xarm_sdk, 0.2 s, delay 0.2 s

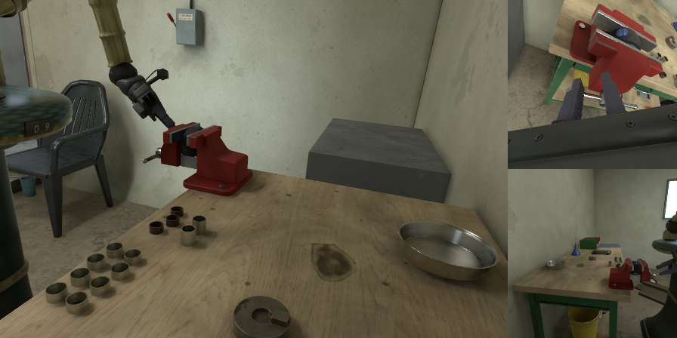R 264 383 108, 83 -20 -52, 20 -77 60, 26. Camera 766 -424 320, -28 90 -33, 94 32 7
arm.set_servo_cartesian([264.4, 383.0, 108.3, 130.9, -36.9, 49.1])
arm.set_gripper_position(199)

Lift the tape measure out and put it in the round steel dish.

arm.set_servo_cartesian([274.1, 366.5, 166.3, 150.8, -36.4, 29.2])
arm.set_gripper_position(365)
